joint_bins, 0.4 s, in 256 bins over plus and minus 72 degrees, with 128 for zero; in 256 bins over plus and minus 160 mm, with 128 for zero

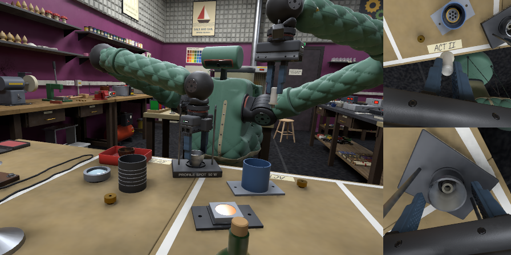R joints 114 15 -104 104 -69 78 5, 652 145 63, 0 0 -100, -98 18 0, 72. L joints 144 61 -118 113 120 -99 38, 616 356 272, 0 0 -100, -18 -98 0, 16. Torso joints 459. Base. Camera 1277 449 280, -87 -45 -19, -47 88 4

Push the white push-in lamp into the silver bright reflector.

130 128 131 126 131 131 127 167 128 128 128 128 128 128 128 0 128 128 128 128
